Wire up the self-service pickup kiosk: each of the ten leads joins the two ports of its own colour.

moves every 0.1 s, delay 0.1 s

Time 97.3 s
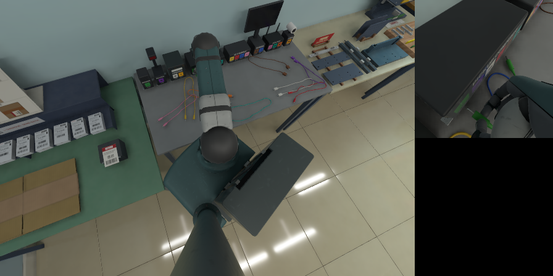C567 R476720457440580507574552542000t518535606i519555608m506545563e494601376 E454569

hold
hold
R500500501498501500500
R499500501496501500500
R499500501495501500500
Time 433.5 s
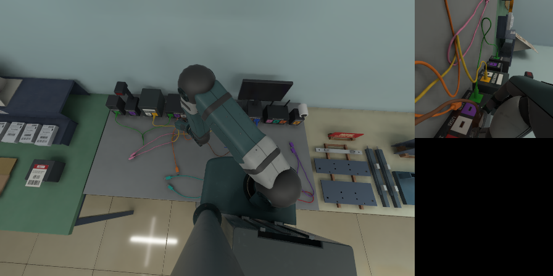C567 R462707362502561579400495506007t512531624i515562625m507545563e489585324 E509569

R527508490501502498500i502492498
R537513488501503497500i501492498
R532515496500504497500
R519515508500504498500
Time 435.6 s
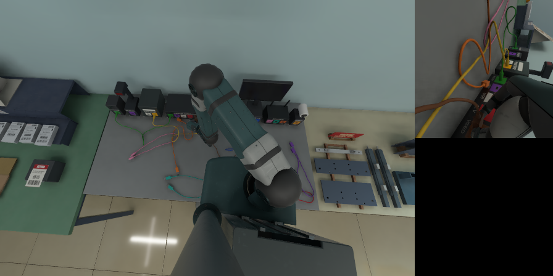C567 R478716366514562578401506513007t511531624i515562625m507545563e495591331 E509569

R501500503
R501500504
hold
R501499501500500500500
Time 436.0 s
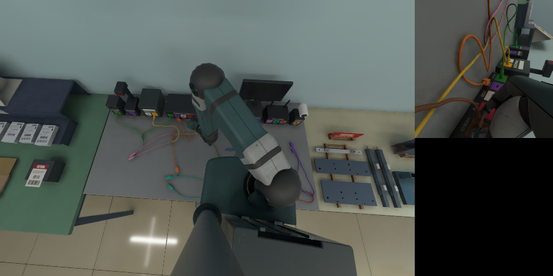C567 R478716367514561578401507513007t511531624i515562625m507545563e496591331 E509569

R500500501
R499500501
R499500502
R500500502
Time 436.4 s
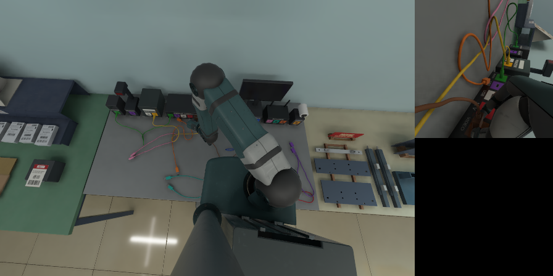C567 R478716368514561578401507513007t512531624i515561625m507545563e496591331 E509569

R501500503500501500500
R501500503t502510498i502490497
R500500503t502512497i502488496
Rt502513496i502486495
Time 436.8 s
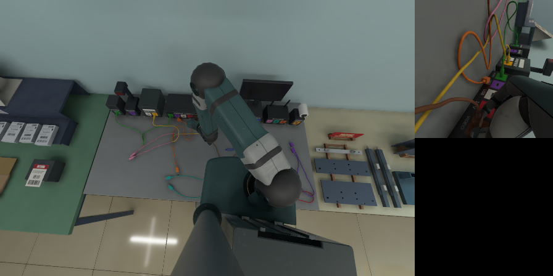C567 R479716368515562577401507514007t512531624i516561625m507545563e496590331 E509569

Rt502515495i503484494
Rt502517495i503483494
Rt502522492i503479491
R500500502t503530487i504471486
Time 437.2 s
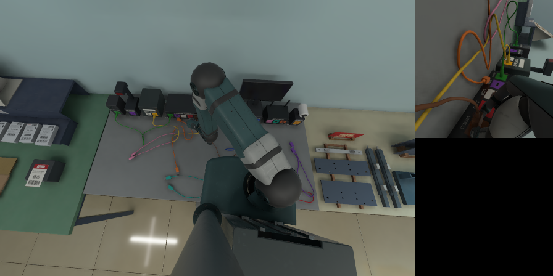C567 R478716369515562577401507514006t513532624i517561625m507545563e496590331 E509569

R500500503t504531487i506470486
R501500504i506470485
hold
R501501506500501500500
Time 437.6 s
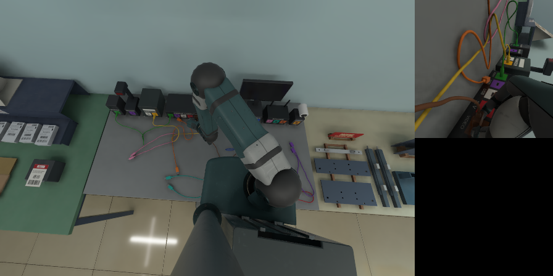C567 R479716369515562577401507514005t513533623i516561625m507545563e496590332 E509569

R501501508
R501501509500501500500
R501501510
R501501510500501500500
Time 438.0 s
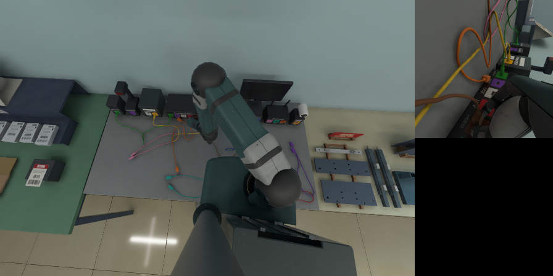C567 R479716370516562577401507515005t514532624i516561625m507545563e497590332 E509569

R501500509t505531486
hold
R501501509
hold
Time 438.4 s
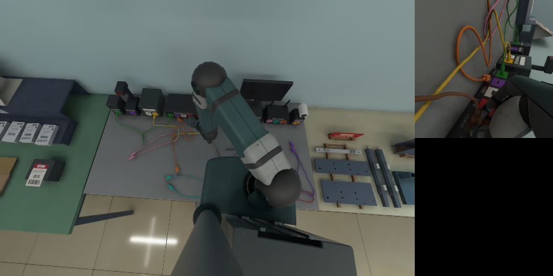C567 R479716371516562577401507515005t515532624i516560625m507545563e497590332 E509569

hold
R501501503t503528489i504473488
R501501499501499500500t503520493i503480492
R502501498t501507498i501493498
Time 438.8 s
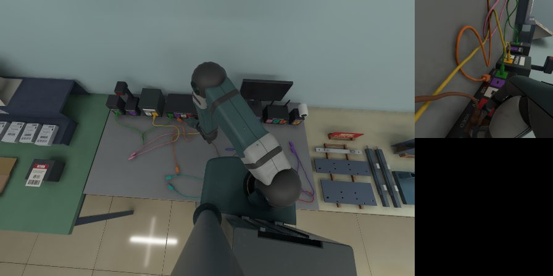C567 R479716370516562577401506515006t515532624i517560625m507545563e497590332 E509569

Rt500499500i499500500
Rt500497500i500502500
R501500500t500496500i500502500
R500500500i500501499
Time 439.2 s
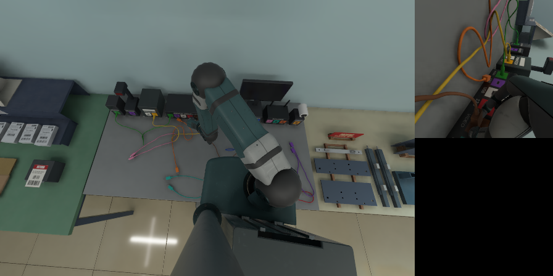C567 R479716369515561578401507514010t515530624i516564625m507545563e496591332 E509569

Ri500501499
hold
R500500498t501499500i500501500m500499504
R500500487500498500500i499501501m500499506
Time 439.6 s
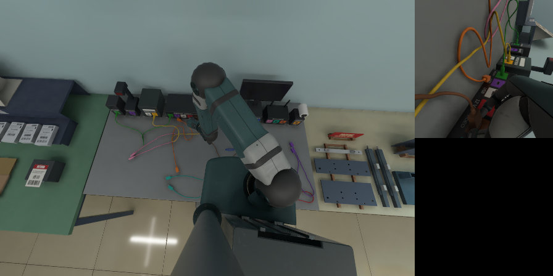C567 R479716369515561577401507514012t515528624i516565624m507545563e496591331 E509569

R499500476500497500500i499501501m499500506
R499500480500497500500i499501500m499500506
R500500492m500500505
Ri500501500m500499503
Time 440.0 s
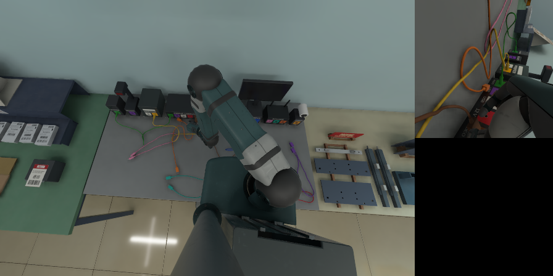C567 R478716363513561578401507511013t515527624i515566625m506544571e494591330 E509569

Rt500503500i500497500m500500503
hold
Ri500496500
Rt500503500i500496500
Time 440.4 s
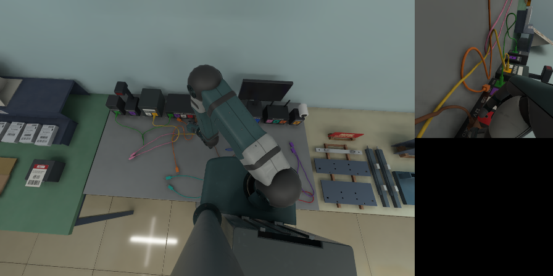C567 R478716363513561578401507511010t516529624i515564625m506543574e494591330 E509569

Ri500496500
Rt499503500i500496500
Ri500496500
Rt500503500i501496500
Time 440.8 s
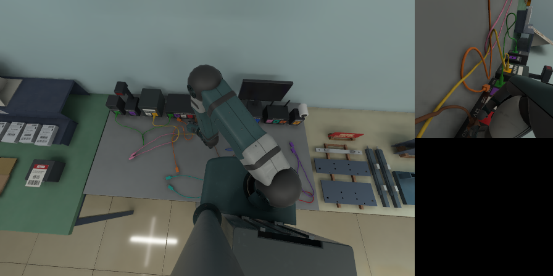C567 R478716363513561578401507511004t515532624i516560625m506543574e494591330 E509569

Ri500496500
Rt500503500i500496500
Rt500503500i500495500
Rt500498501i501495500
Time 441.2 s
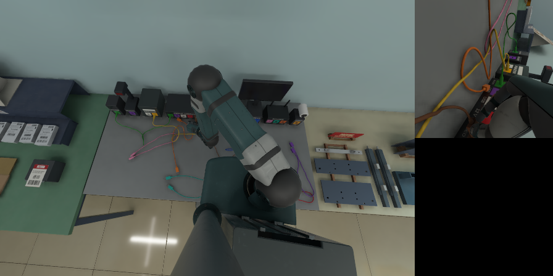C567 R478716363513561578401507511000t515535624i516555626m506543574e494591330 E509569

Rt500501500i501497499
Rt501509497i502490496m500500498
Rt502518494i503483492m500500497
Rt502523492i503481491m500500497
